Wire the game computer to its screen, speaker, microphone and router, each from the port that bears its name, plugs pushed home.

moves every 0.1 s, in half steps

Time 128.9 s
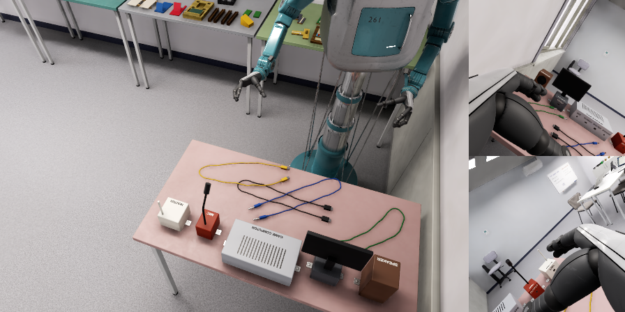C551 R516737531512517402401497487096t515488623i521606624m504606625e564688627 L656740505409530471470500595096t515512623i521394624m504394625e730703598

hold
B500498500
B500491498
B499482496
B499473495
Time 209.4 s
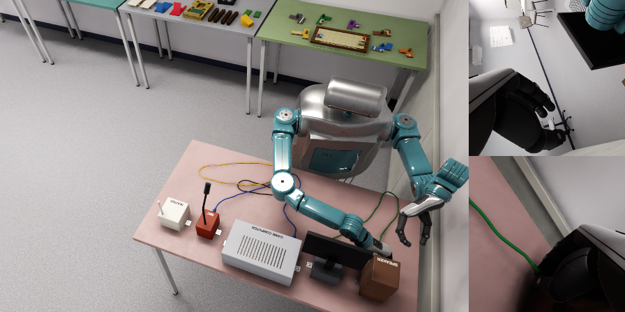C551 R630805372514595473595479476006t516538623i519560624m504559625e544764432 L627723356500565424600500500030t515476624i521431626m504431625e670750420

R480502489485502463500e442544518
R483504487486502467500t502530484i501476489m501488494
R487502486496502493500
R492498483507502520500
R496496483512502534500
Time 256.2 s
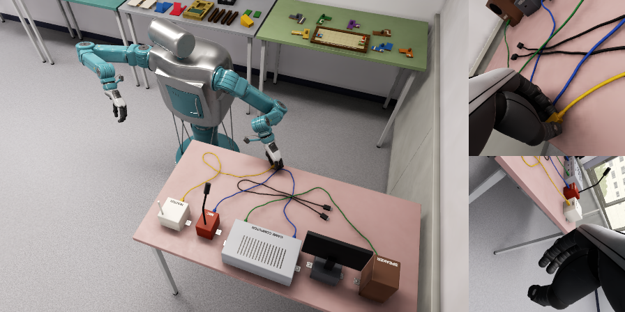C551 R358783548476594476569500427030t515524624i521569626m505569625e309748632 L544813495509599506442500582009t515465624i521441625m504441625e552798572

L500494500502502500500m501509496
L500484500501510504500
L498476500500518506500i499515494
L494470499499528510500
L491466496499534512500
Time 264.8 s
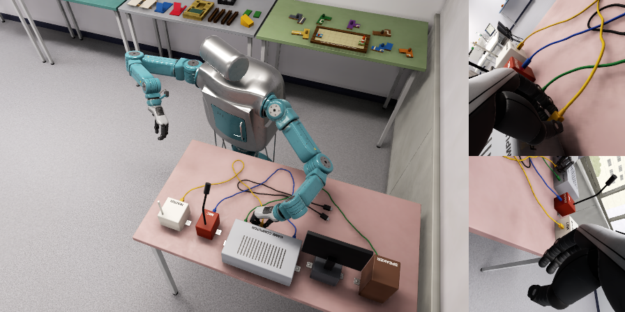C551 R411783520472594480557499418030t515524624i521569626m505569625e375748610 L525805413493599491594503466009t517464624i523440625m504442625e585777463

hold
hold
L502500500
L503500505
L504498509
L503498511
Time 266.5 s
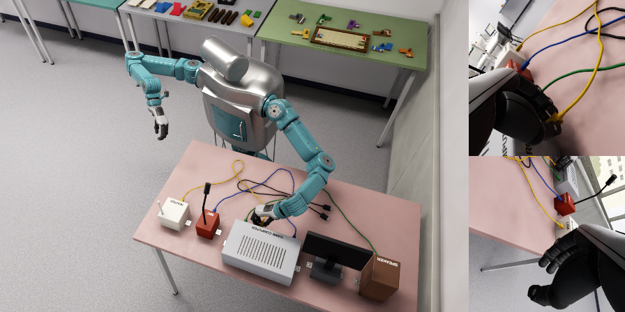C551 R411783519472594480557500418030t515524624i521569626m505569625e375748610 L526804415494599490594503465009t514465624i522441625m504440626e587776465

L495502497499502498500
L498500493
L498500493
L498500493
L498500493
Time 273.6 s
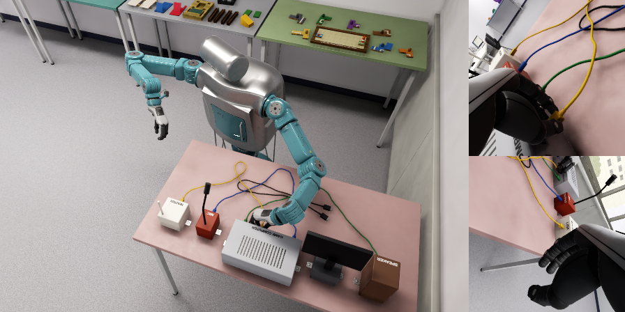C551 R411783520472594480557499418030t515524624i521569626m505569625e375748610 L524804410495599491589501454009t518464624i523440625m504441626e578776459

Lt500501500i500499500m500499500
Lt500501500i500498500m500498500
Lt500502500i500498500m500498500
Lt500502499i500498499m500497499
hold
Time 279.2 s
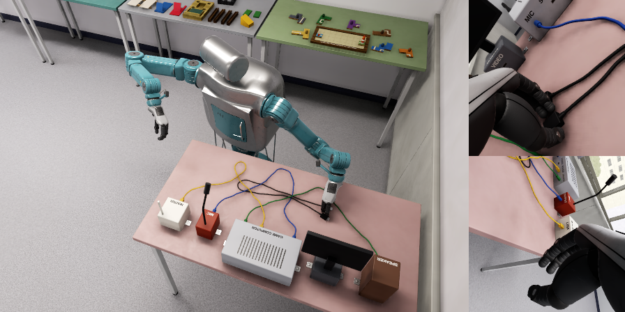C551 R411783520472594480557500418030t515524624i521569626m505569625e375748610 L596813438510599496537500593026t515473624i521433625m504432625e597808517

Lt500499500i500500501m500501500
Lt500495499i500504499m500502499
L501506502t501492498i500507498m500504499
Lt501487496i500510497m500506498
Lm500505499
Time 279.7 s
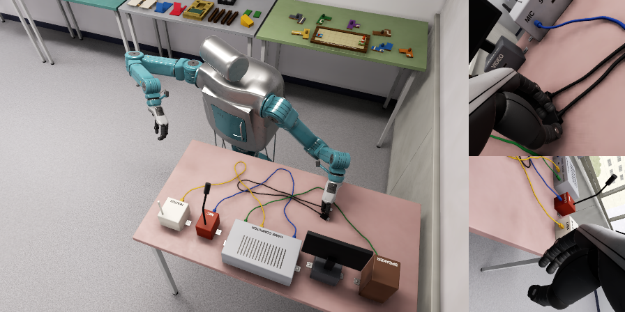C551 R411783519472594480557500418030t515524624i521569626m505569625e375748610 L596813438510599495537501593017t516467623i521436624m504435624e597809517

L500498502
L500488500i499508498
L499474498501508504500t501489497i499508498m500505499
L495464497502518509500t500494498i500505499m500503499e526472480
L487460493505528514500i500505499e536458478
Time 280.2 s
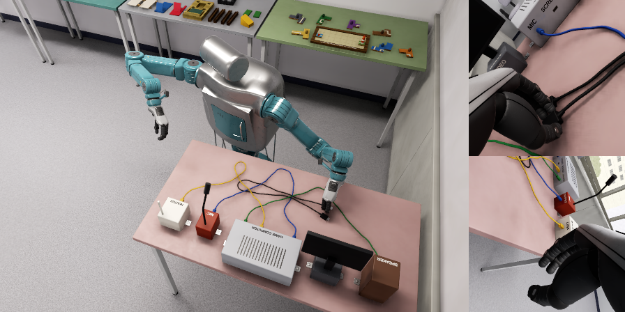C551 R411783519472594480557500418030t515524624i521569626m505569625e375748610 L595809438507600496542501591016t516467623i521436624m504436625e600806515

L480456489506532516500e541450475
L474458487503534519500t500492498m500503499e536452474
L467464483501534521500
L463470482501534521500
L460474479501534519500
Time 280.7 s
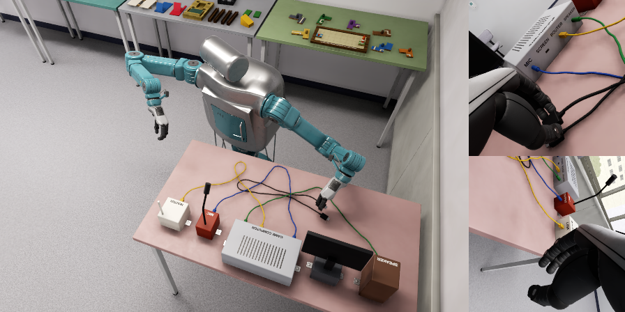C551 R411783519472594480557500418030t515524624i521569626m505569625e375748610 L587799435489599500567508573016t515467623i521436625m504436625e607795506

L458478479499534518500
L456484478497532520500
L455488480494532517500t501491498i500506499
L454488480493532513500m500504499
L454490480490532508500t501489497i500507498
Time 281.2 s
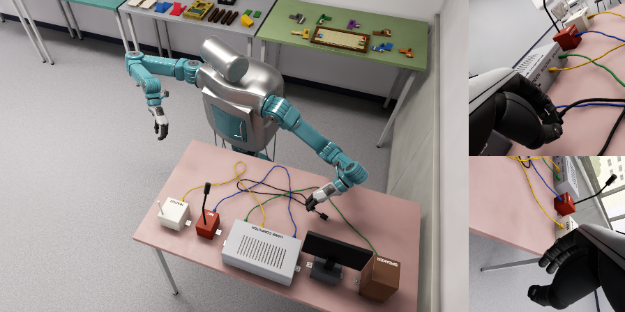C551 R411783519472594480557500418030t515524624i521569626m505569625e375748610 L575794429474597502584521549016t515467623i521436625m504436625e605791496

L452492477489532503500t501488496i499508497m500505498
L452494477489532501500t501487496i499509497
L450494479488532499500t501486495m500506498
L450496479487532495500t501486496
L450496479486534490500
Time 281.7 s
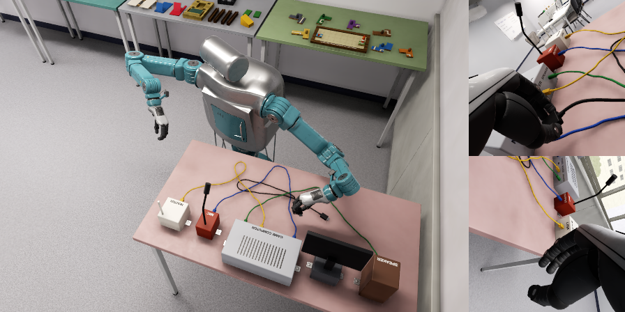C551 R411783519472594480557500418030t515524624i521569626m505569625e375748610 L562792423475597500595524520016t515467623i521437625m504436625e604785486

L450498479485534488500
L447498480485534486500
L447498480487532486500
L449500481487532486500
L459502483489532487500e487440464
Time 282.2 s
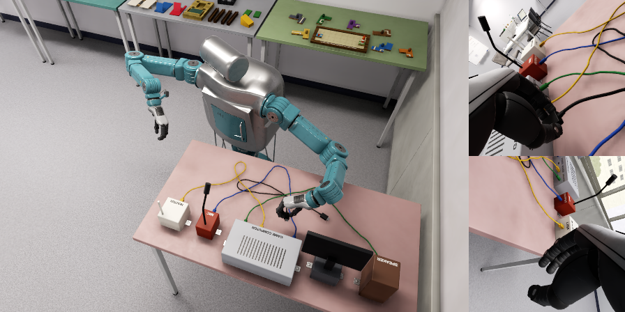C551 R411783519472594480557500418030t515524624i521569626m505569625e375748610 L549792417487599493598512487016t515467624i521437625m504436625e602770475

L468502488491528487500
L476500490493526488500
L482502491495522488500
L485500494496516493500t501489496i500507498m500504499
L492500498499508496500t500491497i500506499
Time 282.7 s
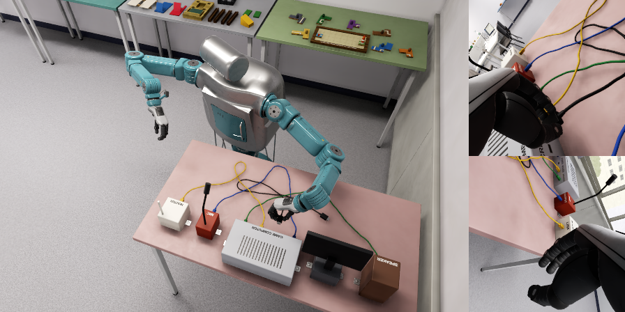C551 R411784519472594481557500418030t515524624i521569626m505569625e375748610 L543792415495599489594501465016t515467624i521437625m504436625e595767468

hold
L500500500500500500500
hold
hold
L501512496
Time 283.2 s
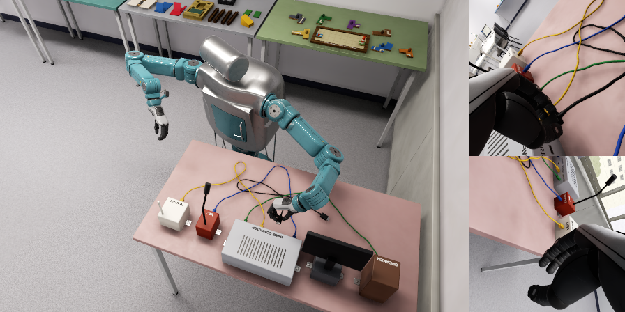C551 R411783519472594480557500418030t515524624i521569626m505569625e375748610 L543792415496599489593500464016t515467623i521437625m504436625e594767467

L500524492502500500500
L498536485504498501500
L497542481
L495540480502500500500
L494532482502500500500
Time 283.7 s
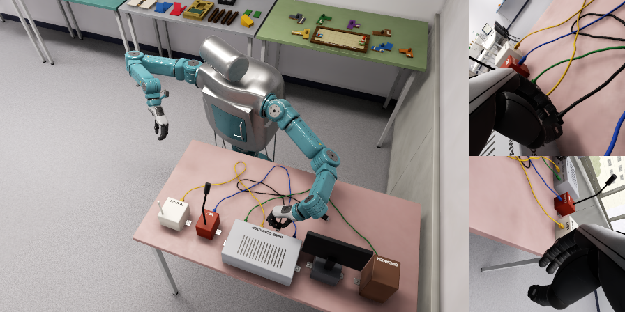C551 R411783519472594480557500418030t515524624i521569626m505569625e375748610 L542801411495600492594502465016t515467623i521437625m504436625e591771465

L496520483502498500500
L495512486
L497504489
L496502491500500500500
L498500493
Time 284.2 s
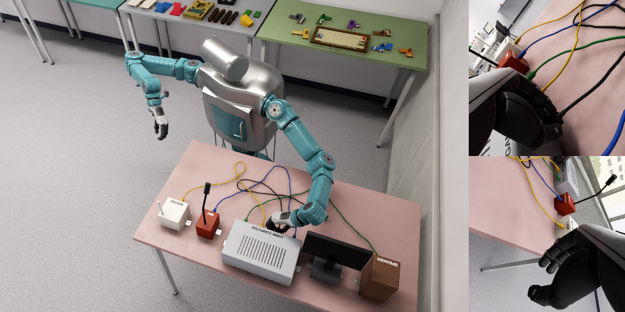C551 R411783519472594480557500418030t515524624i521569626m505569625e375748610 L541804407495600493594502465016t515467623i521437625m504436625e587773463

L497500495
L498500493
L498500493
Li500507498
Lt500489496i500508497
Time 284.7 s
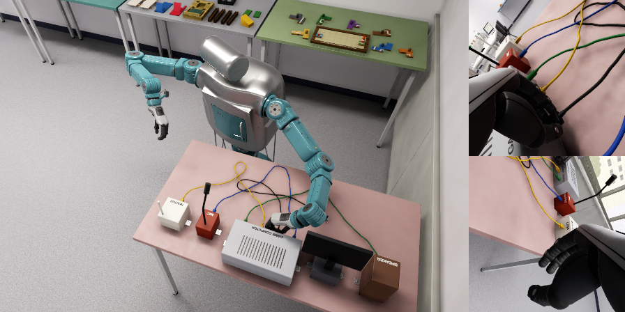C551 R411783520472594480557500418030t515524624i521569626m505569625e375748610 L541804406495600493594502465016t516467623i521437625m504436625e585773462

Lt500487496i500509497m501505498
Lt500486496
L499500496t500482494i499512496m500507497
L496500491498498500500t502471487i499519492m500511495
L496502484497500497500t503466483i498523490m500513494
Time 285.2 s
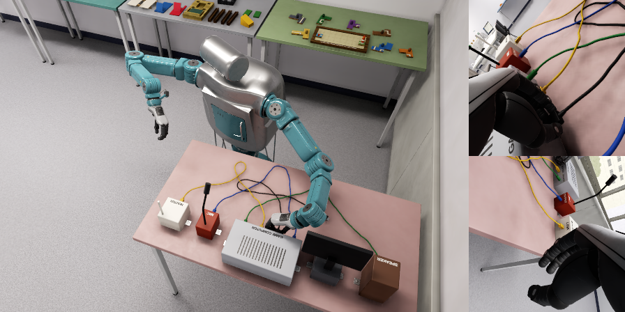C551 R411783520472594480557500418030t515524624i521569626m505569625e375748610 L541804406495600493594502466015t516467623i522437625m504437625e585773462

L497502481495512495500t503466483i498524490
L499502481495522497500
L500502484500504502500t501468484i503525490
L498500485500482506500t502468484m501513495
L498502485498494501500
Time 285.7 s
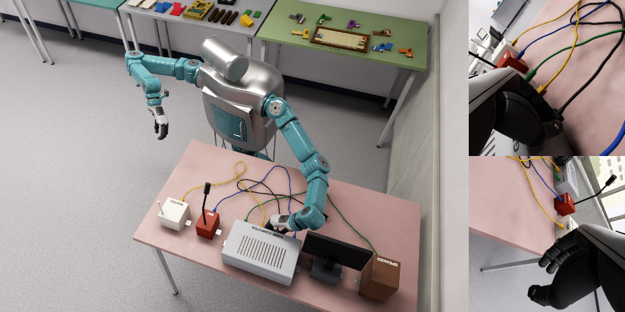C551 R411783520472594480557499418030t515524624i521569626m505569625e375748610 L540804404495600493592501461013t518465623i516436625m504437624e581773460

L500502484495512495500
L498502485497500497500
L497502487498478501500
L499502487499486504500
L501502488499504504500
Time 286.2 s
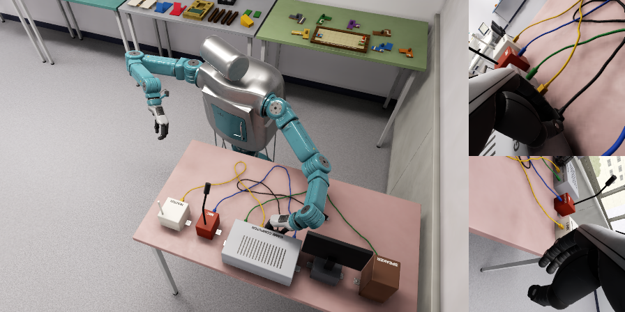C551 R411783520472594480557499418030t515524624i521569626m505569625e375748610 L540804404496600492593500462013t519464623i517436625m505437625e581773460

L501502488498508501500
hold
hold
L500500494t500475489i503521492m500510496
L500500502t500491497i502507498m500503499
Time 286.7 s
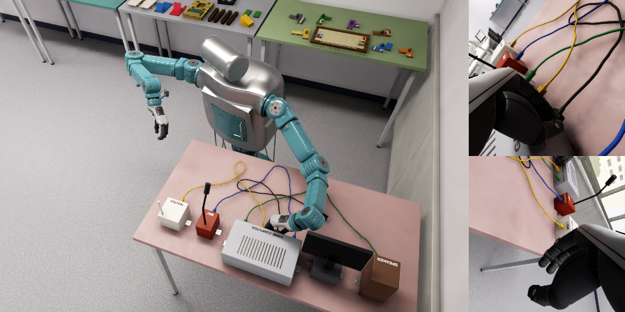C551 R411783520472594480557499418030t515524624i521569626m505569625e375748610 L540804404496600492591501458013t520464623i517436625m504437625e580773459

L503504505498492501500t500501500i500499500m500499500
L504506509498488501500i499499500e534498519
L502506507498490500500t501501500i499498500m500498500
L501504504i499499500
Lm500499500
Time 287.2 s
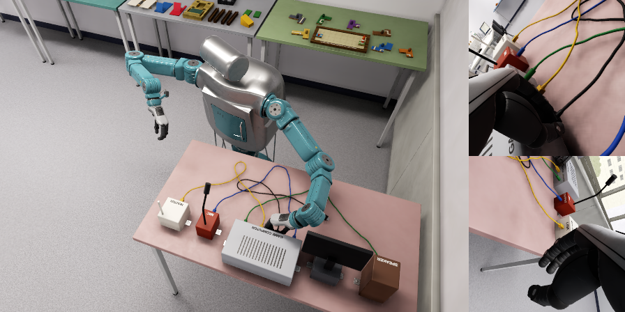C551 R411783519472594480557500418030t515524624i521569626m505569625e375748610 L540805405496599490593500464019t519468623i517433625m504434625e586773462

Lt496503501i503502500m500502500
Li505504500m500504500
Li504505500
Li502505500m500499500
Lt499499500i501500500m500501500
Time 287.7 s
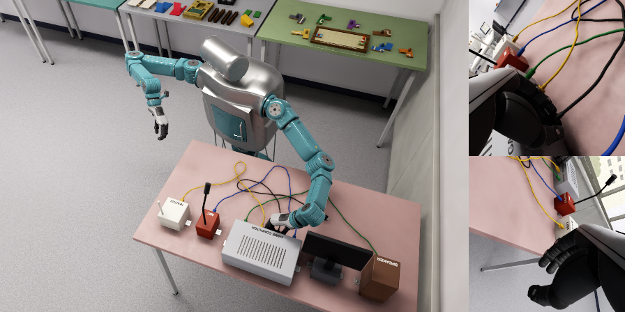C551 R411783520472594480557500418030t515524624i521569626m505569625e375748610 L540805405496599490593500464019t516471625i521437626m504436625e586773462

Lt501485496i499508497m500505498
Lt503471489i499517493m500510496
Lt504463482i498524489m500513494
hold
L498500493500498500500i501525489m501514494
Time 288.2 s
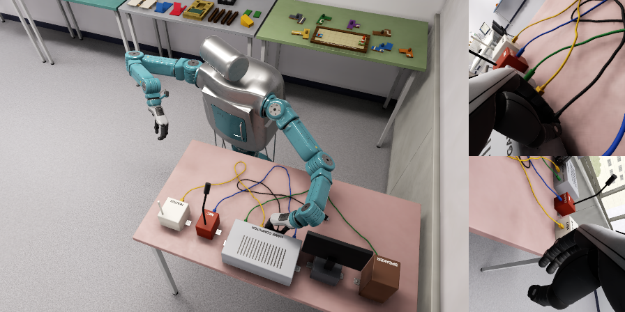C551 R411783520472594480557499418030t515524624i521569626m505569625e375748610 L540805406496599490593500464014t515466623i515437624m503438625e586773462

L495500486
L498500483497510497500
L502502484495520497500
L498500485498502500500
L495500488499480504500t500467484
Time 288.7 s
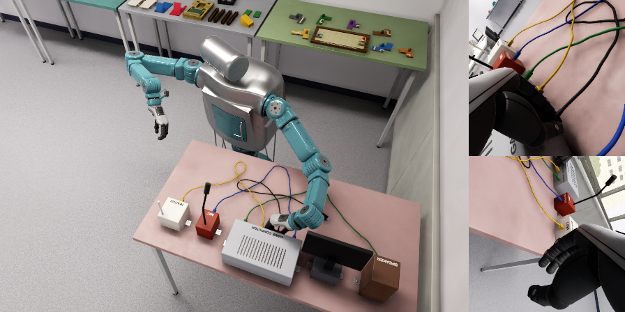C551 R411783520472594480557499418030t515524624i521569626m505569625e375748610 L540805405497600491591499460014t518466624i518437625m504438625e582773460

L497500489499488504500t502466483i502525490m501513495
L499502489500506502500
L499502487498510501500
hold
hold
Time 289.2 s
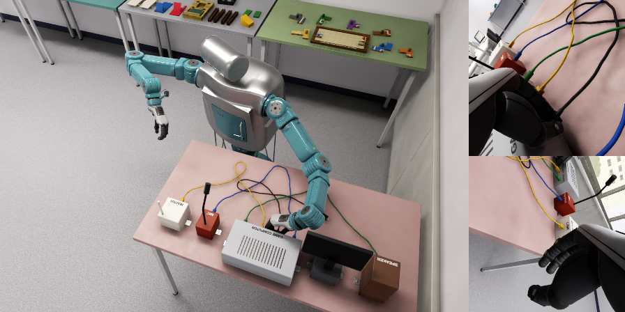C551 R411783520472594480557499418030t515524624i521569626m505569625e375748610 L540805405495599491590500457014t518466623i517437625m505437625e582773460

L498502493t501473488i503520492m500510496
L499500496t500491497i502507498m500504499
Lt500501500i499500500m500499500
Lt500501500i499499500m500499500
Lt500501500i499498500m500498500
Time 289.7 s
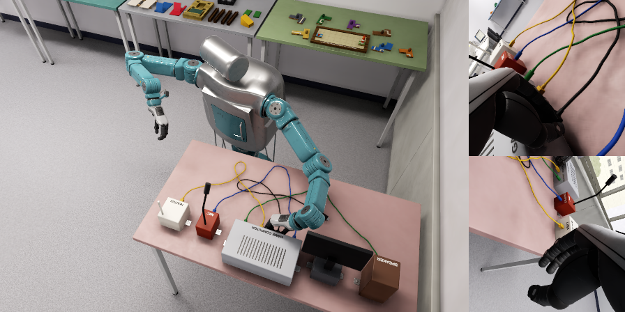C551 R411783520472594480557500418030t515524624i521569626m505569625e375748610 L540805404495599490591500458018t519468624i517435625m505435626e583773460

L500502498t499501500i499499500
hold
L500500500t499503500i499498500m500498500
L501496502t498505500i501498499
L503492505500498500500i503499500
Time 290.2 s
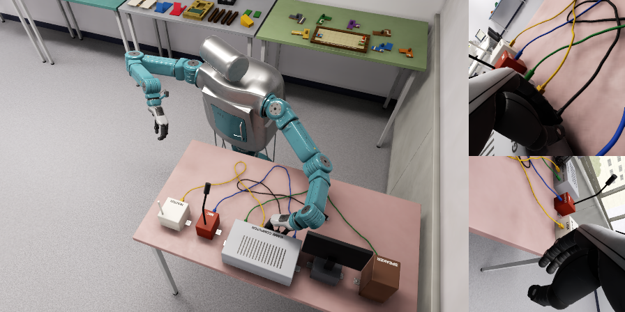C551 R411783519472594480557500418030t515524624i521569626m505569625e375748610 L541805405495599490591500458024t517472624i517433625m504433626e583773461

L504486509498490501500t498507500i503495500m500495499
L505482512493482502500
L512478519490474506500i502496500
L514474526490470508500
L511474530492474506500
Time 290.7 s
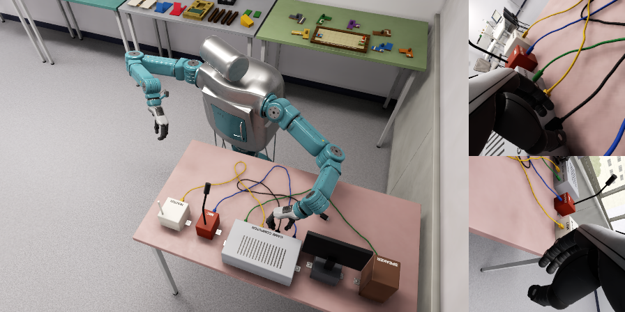C551 R411783519472594480557500418030t515524624i521569626m505569625e375748610 L543799409495598481597501478034t516477624i521428625m504428625e597768469

L505480528493482504500e551468542
L506486526495486505500
L510488525495484503500
L518486534493478504500
L527484546490472508500
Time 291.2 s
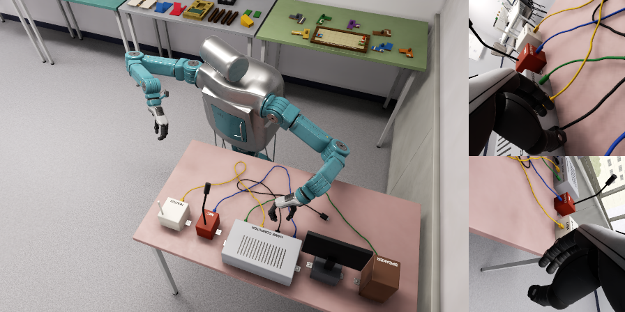C551 R411783519472594480557500418030t515524624i521569626m505569625e375748610 L545794417494596474600504494035t516478624i521428625m504428625e605773479

L536488553489468510500
L538494553489468512500
L538500553491468512500
L541504552493468513500
L541506550496468516500
